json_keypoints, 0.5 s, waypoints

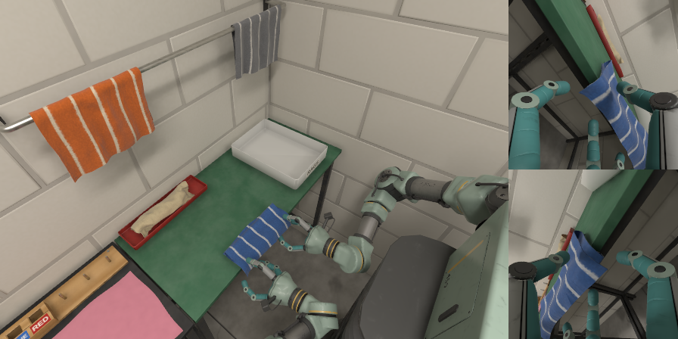R 505 -121 803, 99 0 -17, -17 0 -99, 75, tips 0 -46 146, 39 23 146, -40 23 147. L 504 76 802, 98 0 -17, 17 0 98, 75, tips 0 46 147, 40 -23 147, -39 -23 147. Base. Camera 255 346 1625, 45 -53 -72, -78 -62 -3
{"right": {"points": [386.3, -120.8, 823.4, 512.7, -120.6, 849.7, 496.4, -120.8, 755.8], "thumb": [0.0, -45.8, 146.5], "index": [39.4, 22.8, 146.4], "middle": [-39.5, 22.7, 146.6]}, "left": {"points": [386.0, 75.6, 822.7, 512.5, 75.3, 848.7, 495.9, 75.7, 755.0], "thumb": [0.0, 45.6, 146.5], "index": [39.9, -22.7, 146.5], "middle": [-39.3, -22.6, 146.7]}, "base": [0.0, 0.0, 0.000]}

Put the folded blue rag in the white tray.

{"right": {"points": [398.0, -121.0, 823.7, 524.5, -120.8, 850.1, 508.0, -121.1, 755.9], "thumb": [0.0, -46.1, 146.5], "index": [39.5, 23.0, 146.4], "middle": [-39.7, 22.6, 146.6]}, "left": {"points": [398.7, 76.0, 822.1, 525.2, 75.6, 848.4, 508.5, 76.1, 754.0], "thumb": [0.0, 45.8, 146.6], "index": [40.3, -22.8, 146.6], "middle": [-40.3, -22.8, 146.7]}, "base": [-0.1, 0.0, 0.000]}
